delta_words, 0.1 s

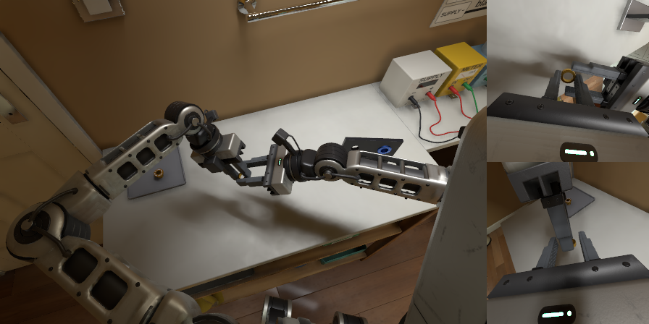R -19 562 330, -84 50 19, 22 0 98, 41. L -29 567 331, 48 87 -11, 85 -49 -19, 27. Base. Camera 690, -3 84 54, 100 4 0

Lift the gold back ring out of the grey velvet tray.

R left 7 down 4 away 2 tipaway 0 close 40 L right 0 close 27 B500500500
